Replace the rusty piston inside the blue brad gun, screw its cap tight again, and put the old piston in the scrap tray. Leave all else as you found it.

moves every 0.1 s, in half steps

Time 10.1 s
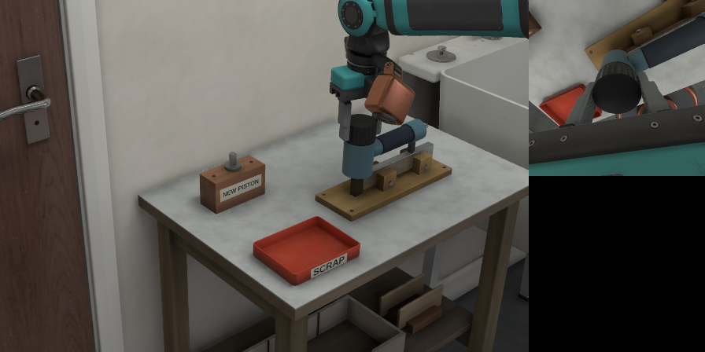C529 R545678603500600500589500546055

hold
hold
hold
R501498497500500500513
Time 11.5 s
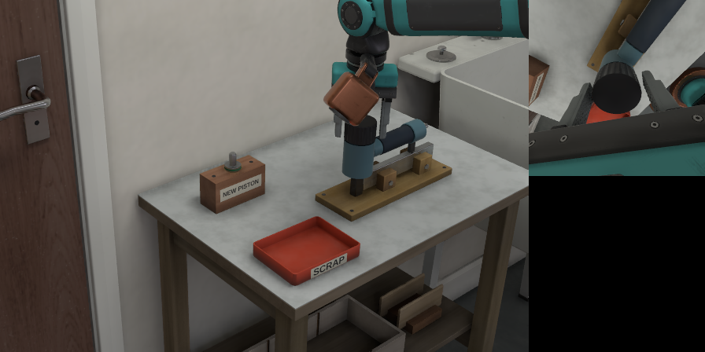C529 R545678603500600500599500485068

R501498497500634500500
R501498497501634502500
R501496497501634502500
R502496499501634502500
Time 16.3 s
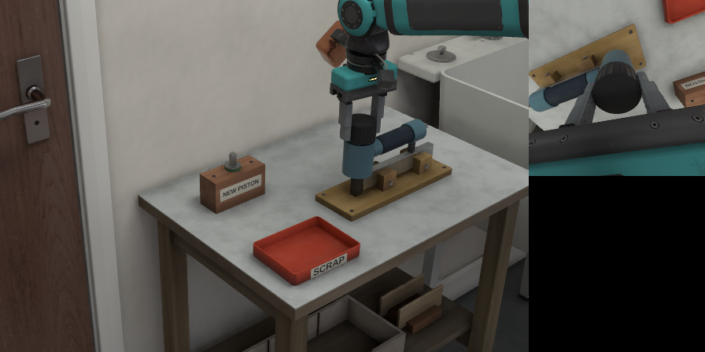C529 R545678603500600500420500440055

R501492497500364500500
R501492497500364500500
R501492497500366500500
R501492497500366500500
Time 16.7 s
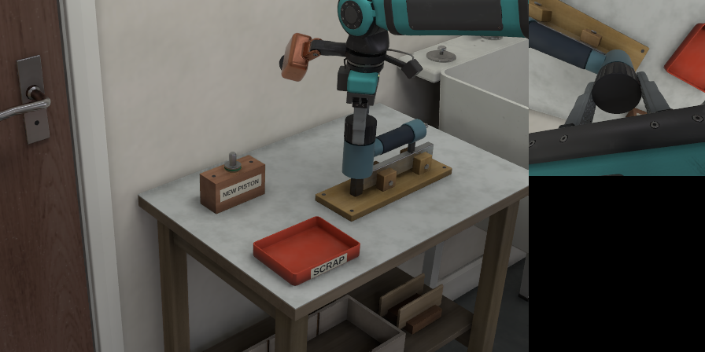C529 R545678603500600500491500400055

R501492497500366500500
R501492497500366500500
R502492499500366500500
R502492499500366500500
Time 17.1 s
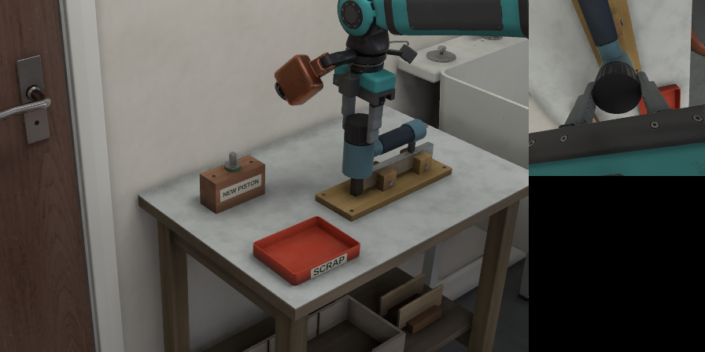C529 R545678603500600500559500420055

R502492499500366500500
R501492497500366500500
R501492497500366500500
R501492497500368500500
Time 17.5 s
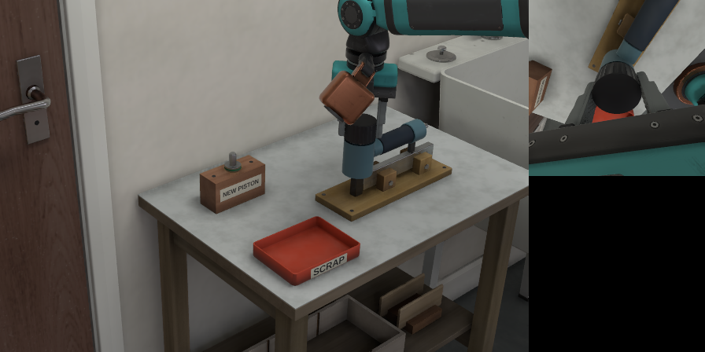C529 R545678603500600500600500500055

R501492497500386500500
R502492499500410500500
R502492499500446500500
hold
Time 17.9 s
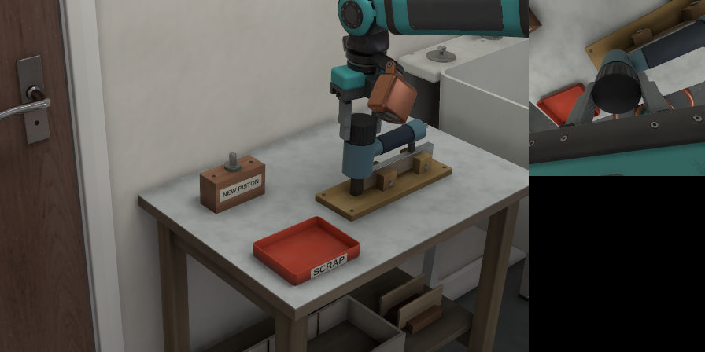C529 R545678603500600500588500548055

hold
hold
hold
R501492497500500500513
hold
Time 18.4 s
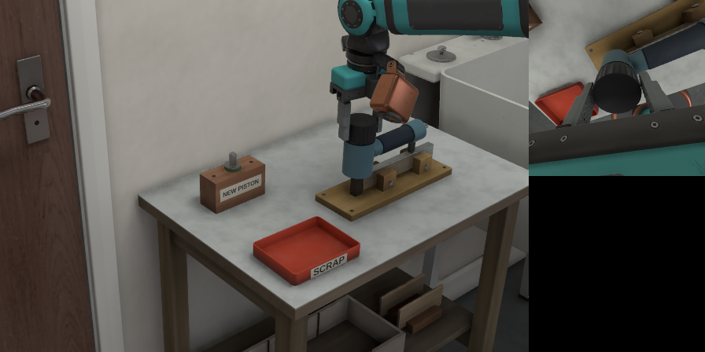C529 R545677603500600500587500549068

hold
hold
R500500500500514500500
R502498499500538500500
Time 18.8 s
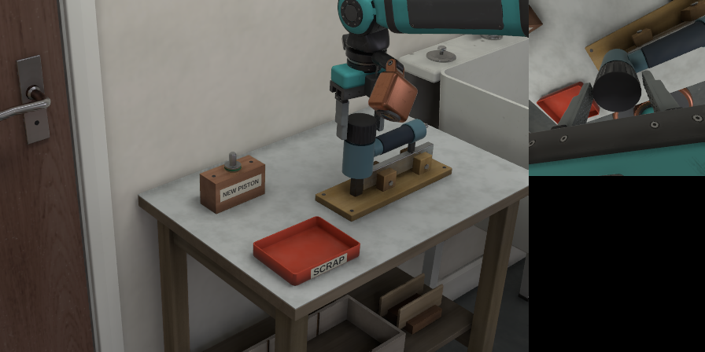C529 R545677603500600500588500548068

R502498499500570500500
R502498499500600500500
R502500499500622500500
R501500497501632502500
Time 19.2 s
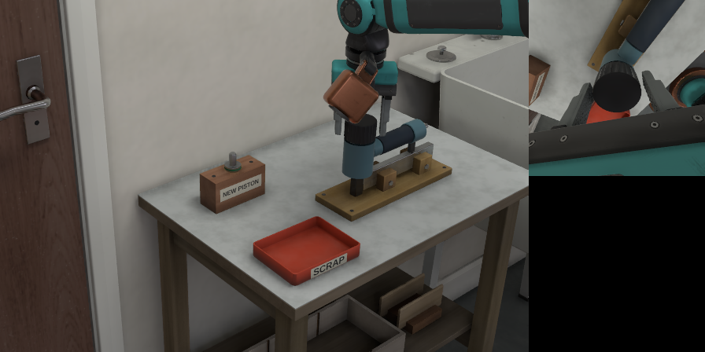C529 R545677603501600500600499495068

R501498497501634502500
R501498497501634502500
R502498499500634500500
R502498499500634500500
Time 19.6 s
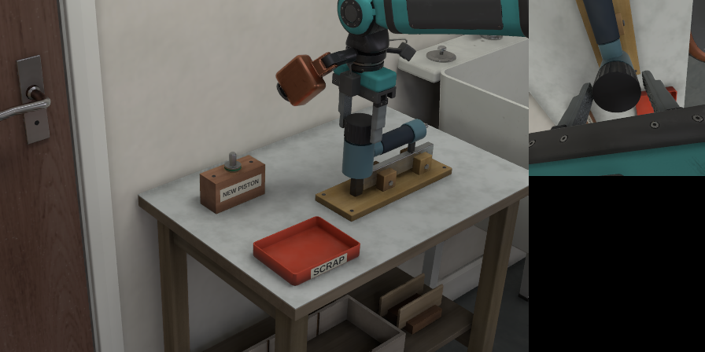C529 R545677603500600500556500417068

R502498499501634502500
R501498497501634502500
R501498497501634502500
R502498499500634500500
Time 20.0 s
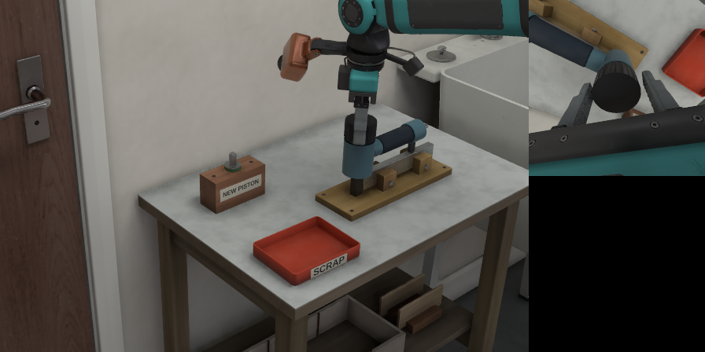C529 R545677603500600500476499403068

R502498499500634500500
R502498499500634500500
R501498497502634499500
R501498497502634499500
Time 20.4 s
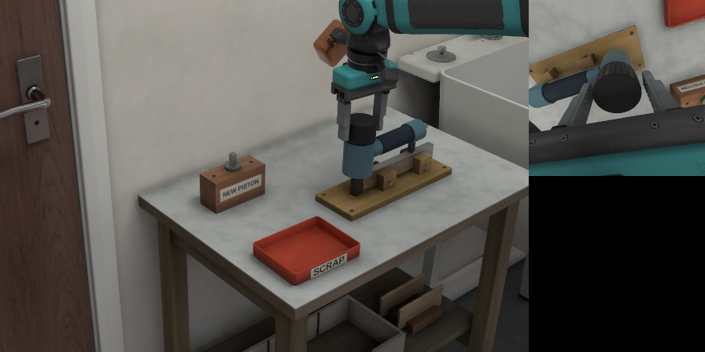C529 R545677603500600500412500452068

R500498500500634500500
R500500500500634500500
R500500500499634498500
R501498497499634498500
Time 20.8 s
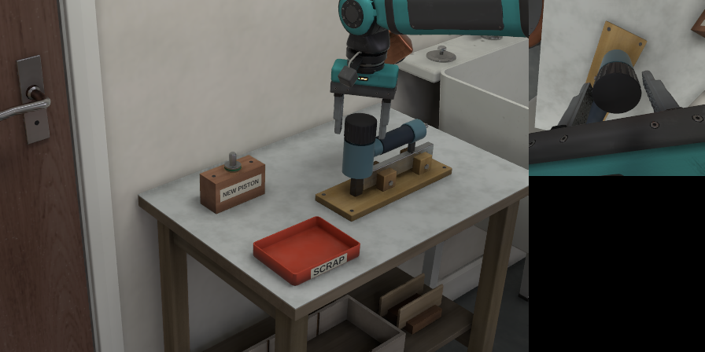C529 R545678603500600500405500532068

R501498497500634500500
R502498499500634500500
R502498499500634500500
R502498499500634500500
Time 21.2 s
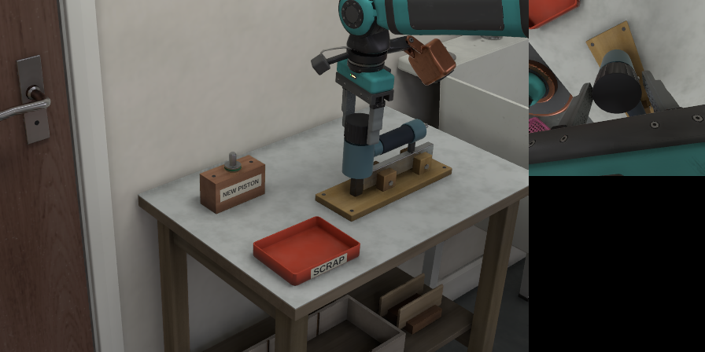C529 R545677603500600500451499587068

R501498497498634501500
R501498497498634501500
R502498499498622501500
R500498500500602500500
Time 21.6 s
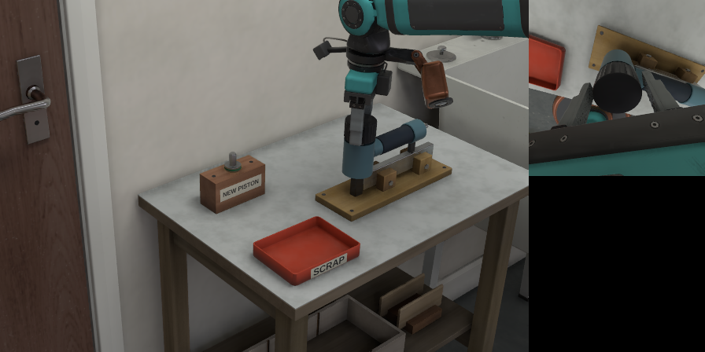C529 R545678603500600500537500593068

R502498499500572500500
hold
R502498499498514501500
hold
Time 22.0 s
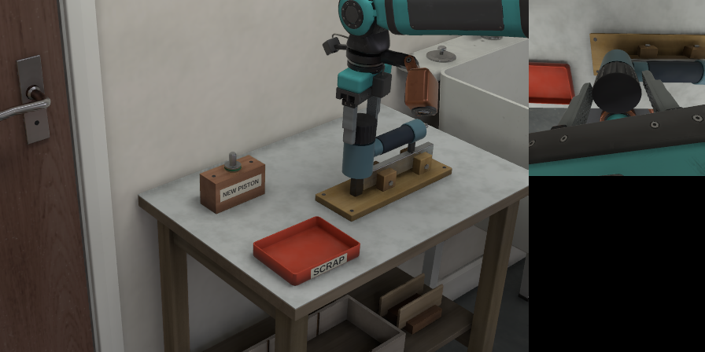C529 R545678603500600500558500581068

R502498499500500500460
R501498497500498500460
R501498497500500500460
R501498497500500500490
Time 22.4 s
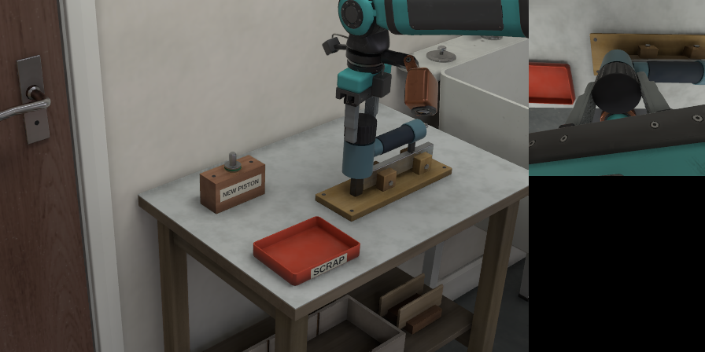C529 R545678603500600500558500581055

R501498497500486500490
R501498497500462500490
R501496497500428500500
R501496497500398500500
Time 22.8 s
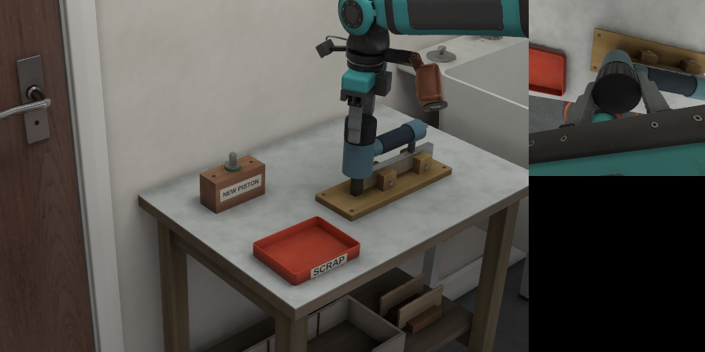C529 R545678603500600500534500594055

R501496497500378500500
R501494497500368500500
R501494497500366500500
R501494497500364500500
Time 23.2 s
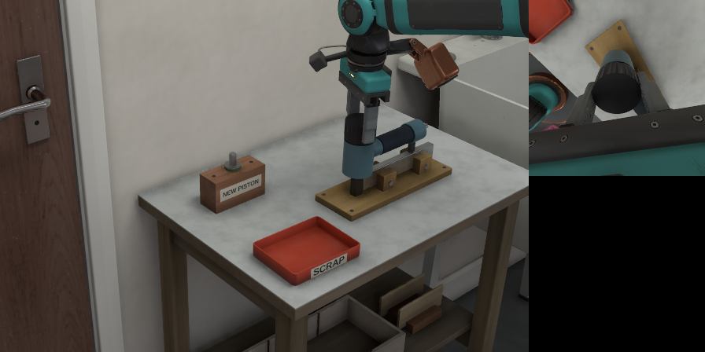C529 R545678603500600500465500594055

R501492497500364500500
R501492497500364500500
R501492497500366500500
R501492497500366500500
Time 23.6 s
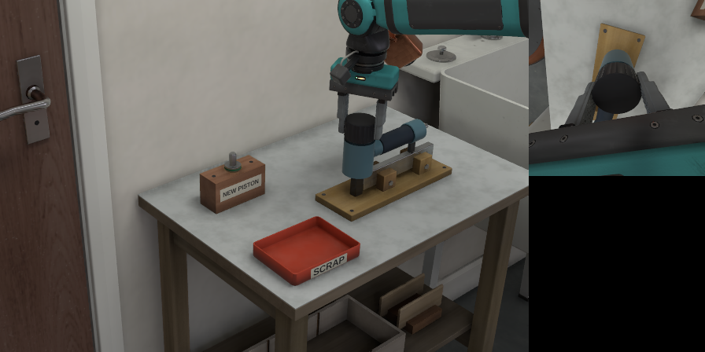C529 R545677603500600500404500528055

R501492497500366500500
R501492497500364500500
R501492497501364502500
R501492497501364502500
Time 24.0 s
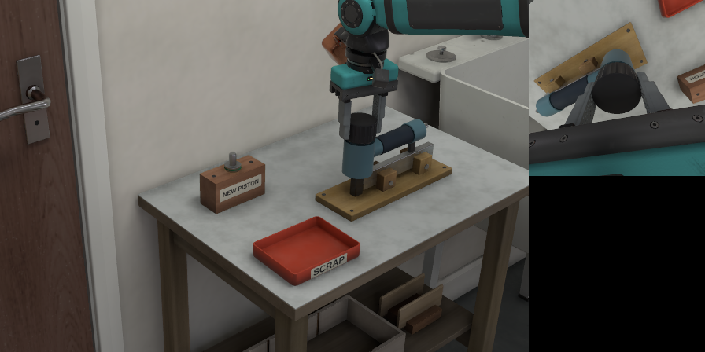C529 R545677603500600500415500448055

R501492497501366502500
R501492497501366502500
R501492497500366500500
R501492497500364500500
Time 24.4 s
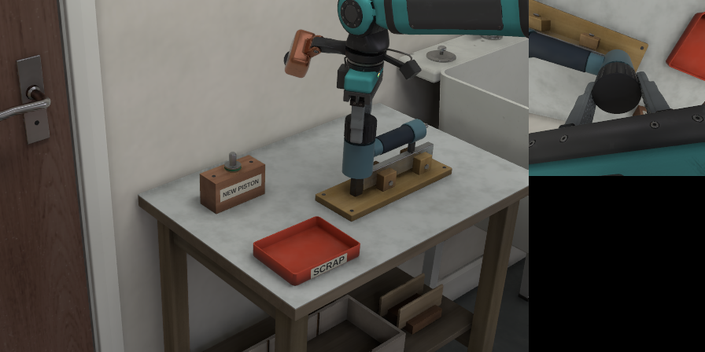C529 R545677603500600500470500405055

R501492497500364500500
R501492497500364500500
R501492497500366500500
R501492497500366500500
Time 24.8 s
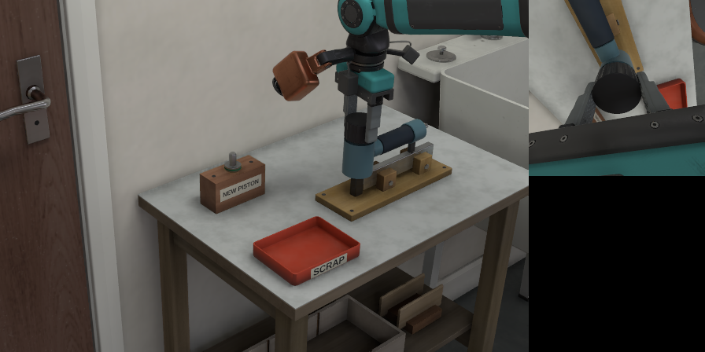C529 R545677603500600500559500419055

R501492497500366500500
R501492497500364500500
R501492497500364500500
R501492497500364500500
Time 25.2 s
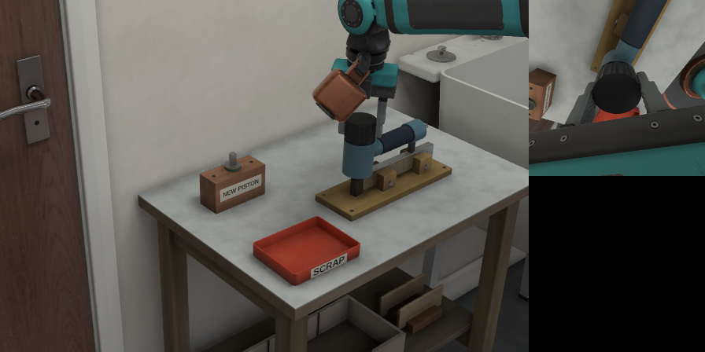C529 R545677603500600500599500489055

R501492497500376500500
R501492497500396500500
R501492497500428500500
R501492497500462500500
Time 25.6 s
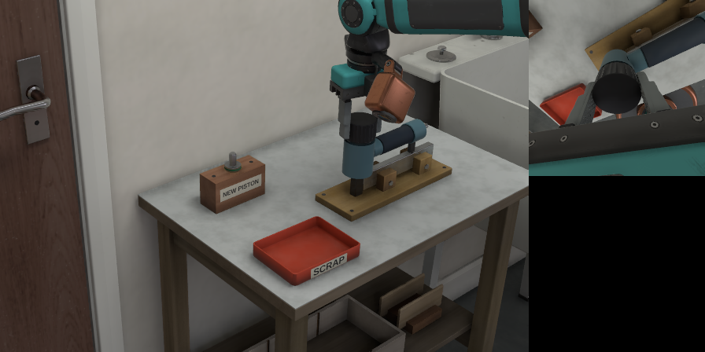C529 R545677603500600500589500546055

hold
hold
hold
R501492497500500500513
hold
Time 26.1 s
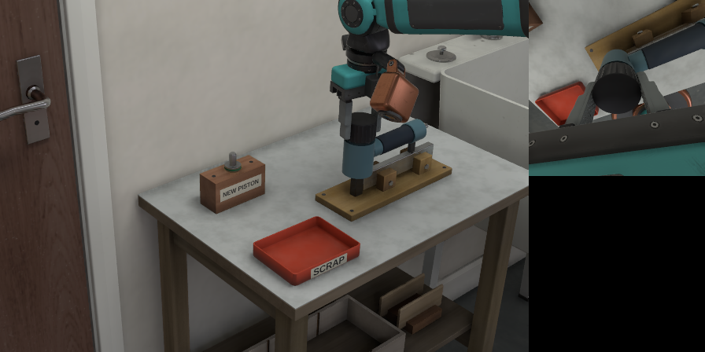C529 R545677603500600500587500549063

hold
hold
R500500500500504500500
R502498499500524500500
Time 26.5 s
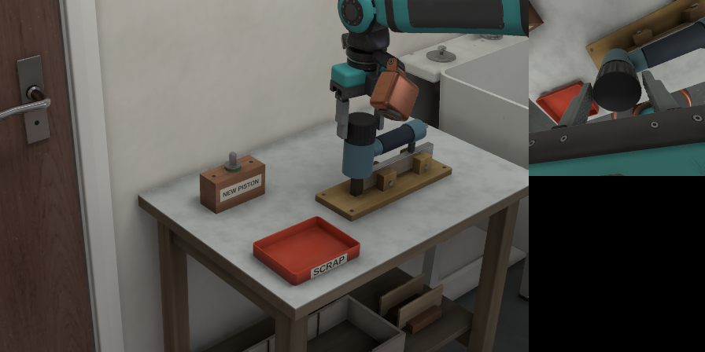C529 R545676603500600500587500549068

R502498499500550500500
R502498499500584500500
R502500499500608500500
R502500499500622500500
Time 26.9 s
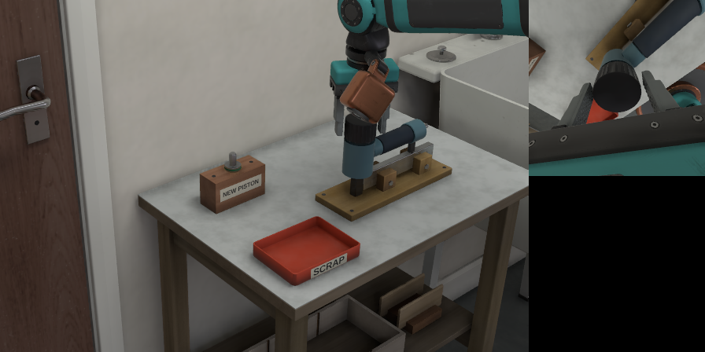C529 R545677603500600500600500507068

R501500497501628502500
R501498497501630502500
R501498497501630502500
R502498499500628500500
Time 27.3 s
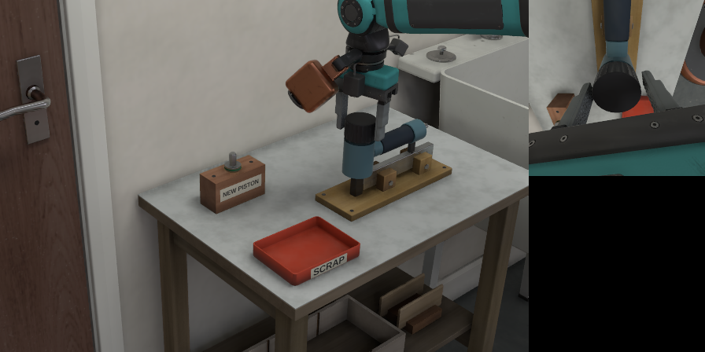C529 R545677603500600500581500441068

R502500499500628500500
R502500499501628502500
R501498497501628502500
R501498497501628502500
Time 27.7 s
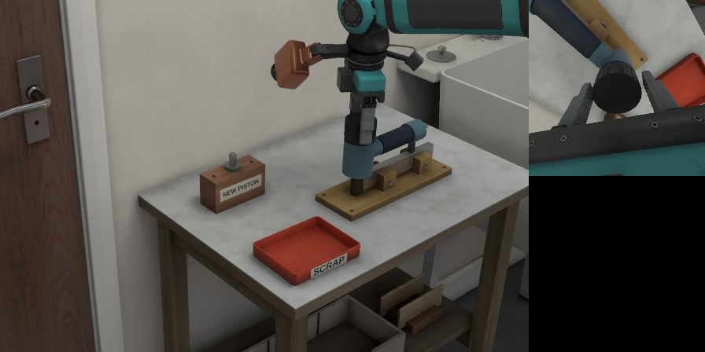C529 R545677603500600500515500401068

R502498499500626500500
R502500499500610500500
R502498499500586500500
R501498497502552499500
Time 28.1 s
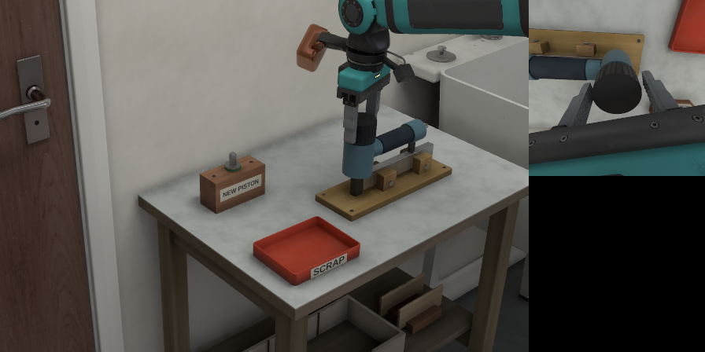C529 R545677603500600499440499420068

hold
hold
R500498500500500500460
R502498499500500500460
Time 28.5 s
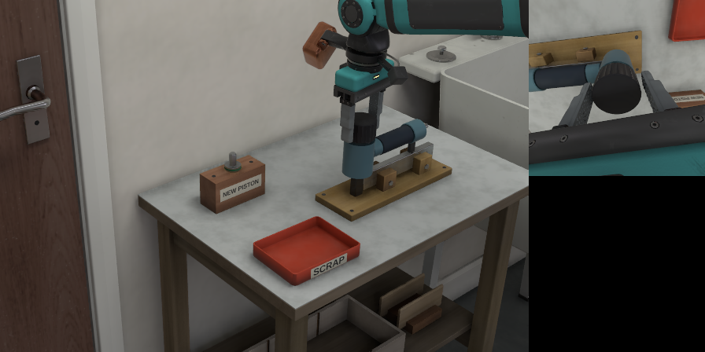C529 R545677603500600500432500426056

R502498499500500500460
R502498499500498500490
R501498497500494500490
R501498497500474500490
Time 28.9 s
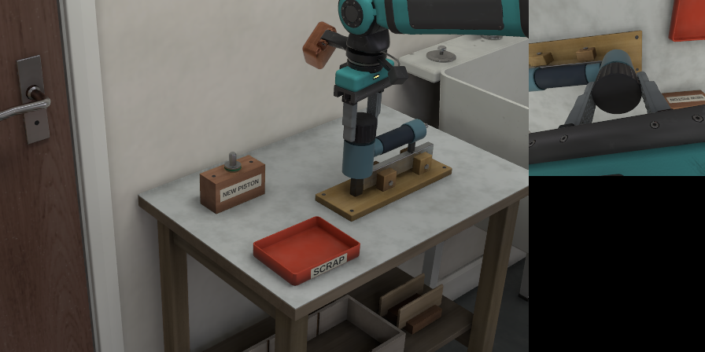C529 R545677603500600500433500426055

R499496498500448500500
R499496498500416500500
R501496497500390500500
R501494497500376500500
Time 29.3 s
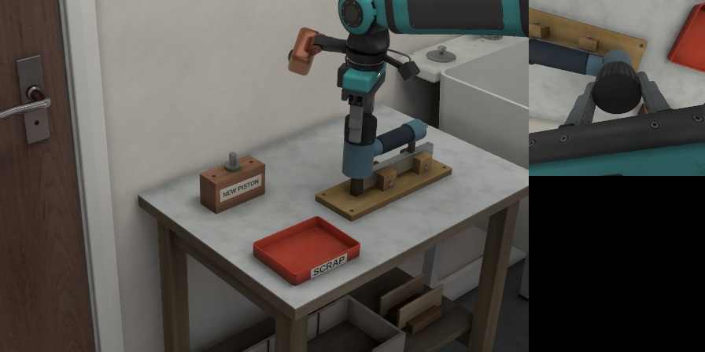C529 R545677603500600500471500404055

R501494497500370500500
R501494497500368500500
R501494497500372500500
R501492497500388500500
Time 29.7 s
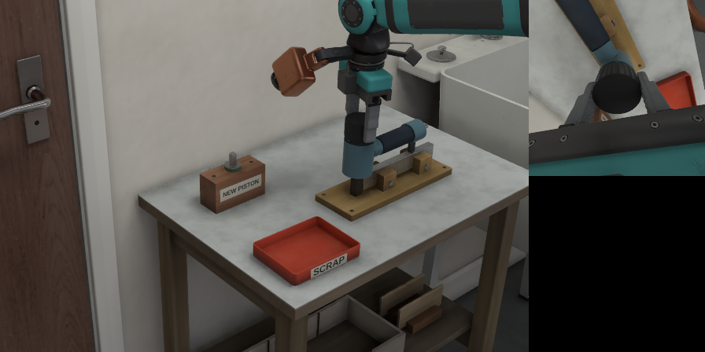C529 R545677603500600500549500413055

R501492497500412500500
R501492497500446500500
hold
hold
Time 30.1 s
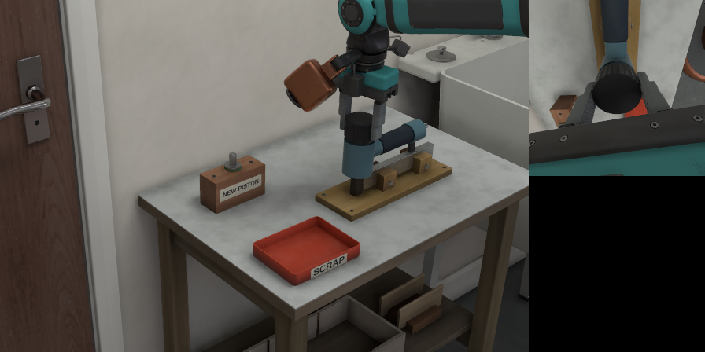C529 R545677603500600500579500439055

hold
hold
R501492497500500500512
hold
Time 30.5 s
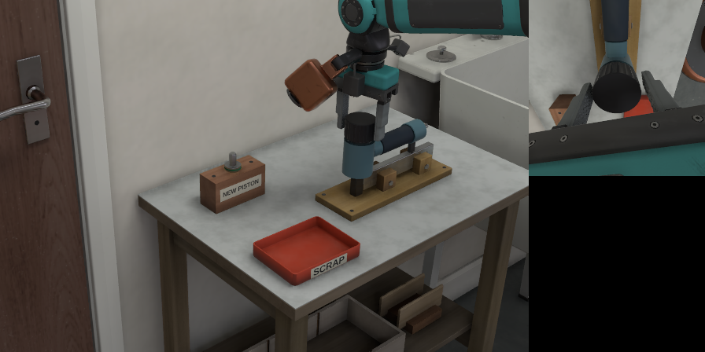C529 R545676603500600500579500439067

hold
hold
R500498500500512500500
R502498499500536500500
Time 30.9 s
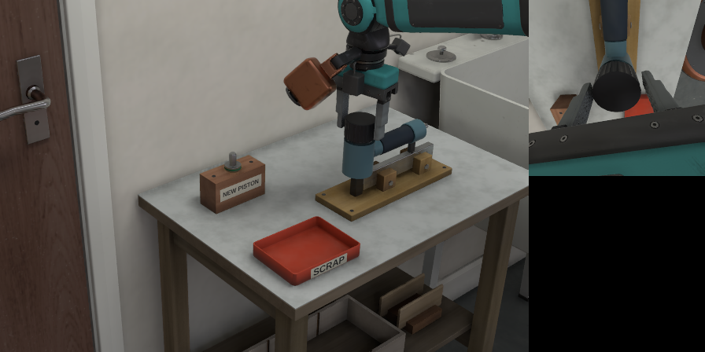C529 R545676603500600500577500436067

R502498499500566500500
R502498499500594500500
R501498497500614500500
R501498497500622500500
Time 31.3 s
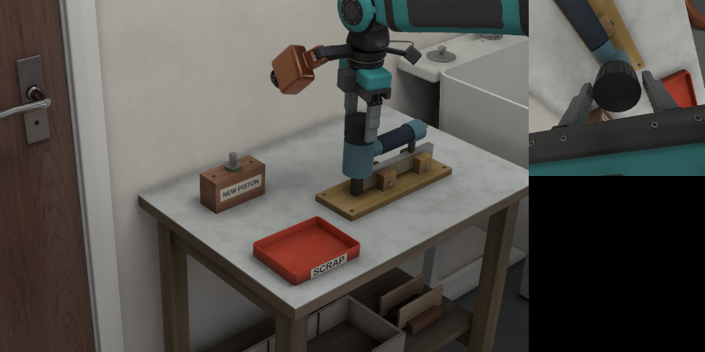C529 R545676603500600500538499408067

R501498497500626500500
R502498499502626499500
R502500499502626499500
R502500499502624499500
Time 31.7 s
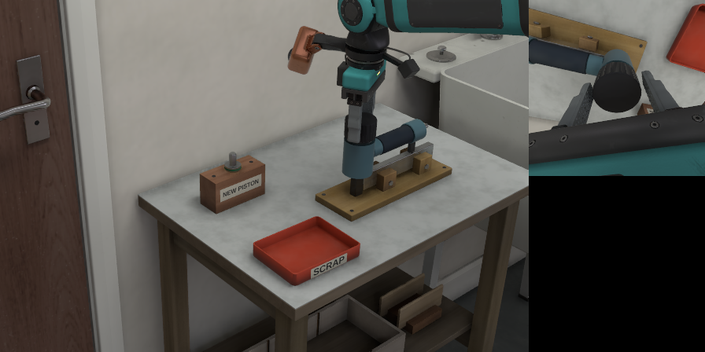C529 R545677603500600500454500411067

R501498497501624502500
R499498498500624500500
R502498499500624500500
R502498499500624500500
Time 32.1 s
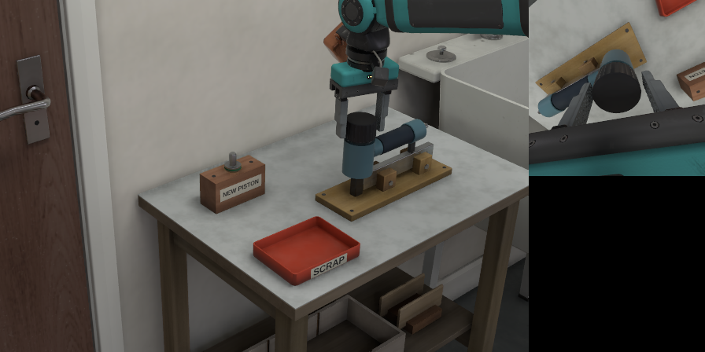C529 R545677603500600499409499459067

R502498499502626499500
R501498497502626499500
R499498498499624498500
R502498499500624500500
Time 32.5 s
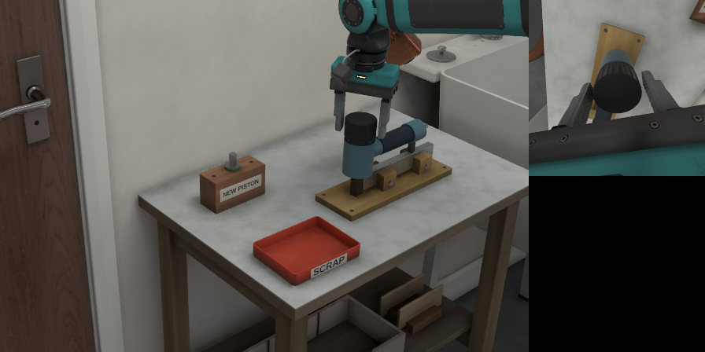C529 R545677603500600500410500544067

R502498499500624500500
R502498499500626500500
R499498498498626501500
R500500500498624501500
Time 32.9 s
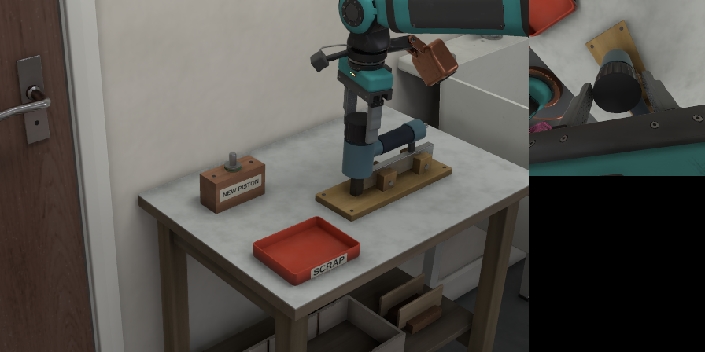C529 R545677603499600500467499594067

R502500499498624501500
R502498499499624498500
R501498497499614498500
R501498497500596500500
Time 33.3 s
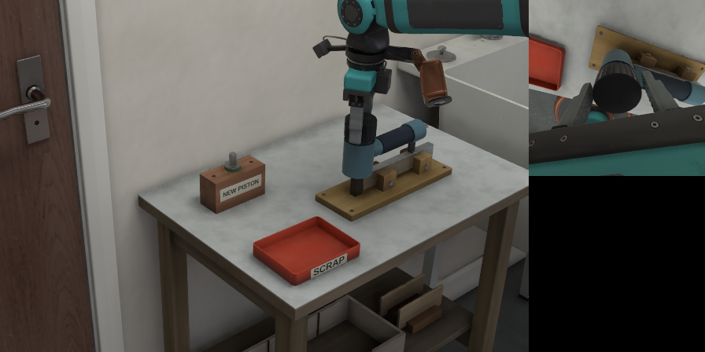C529 R545677603500600500538500592067

R501498497498568501500
R502498499
hold
R502498499500502500500
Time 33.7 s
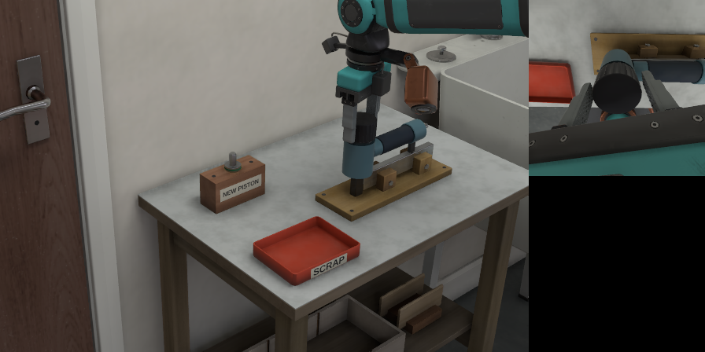C529 R545677603500600500558500581067

R501498497500500500460
R501498497500500500460
R502498499500500500460
R502498499500500500490
R502498499500486500490
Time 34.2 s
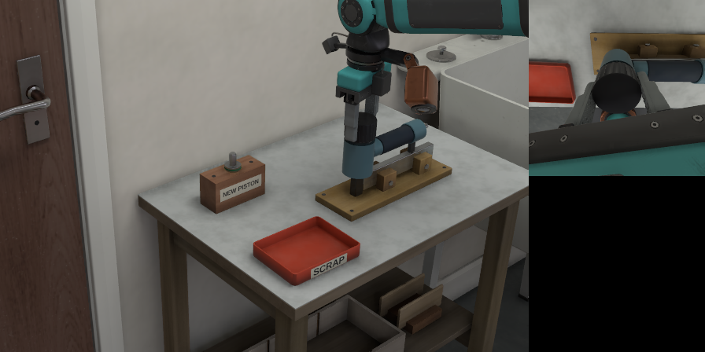C529 R545677603500600500558500581055

R501496497500462500490
R501496497500428500500
R501496497501398502500
R501494497501378502500
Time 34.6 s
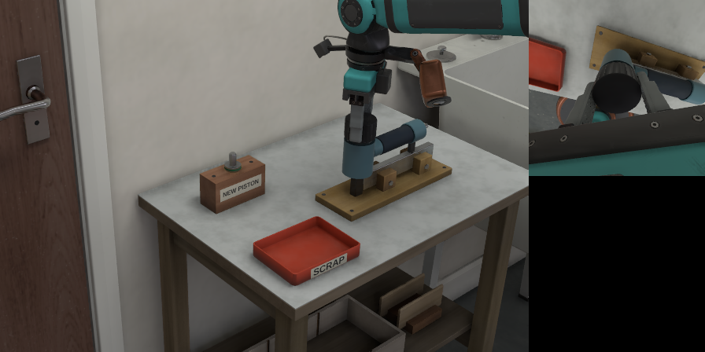C529 R545677603500600500525500597055

R501494497500370500500
R501494497501366502500
R501494497501366502500
R501492497500366500500
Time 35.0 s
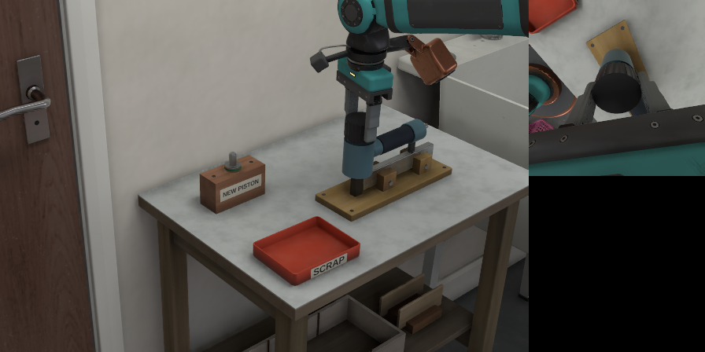C529 R545677603500600500446500584055

R501492497500366500500
R501492497501366502500
R501492497500366500500
R501492497500366500500
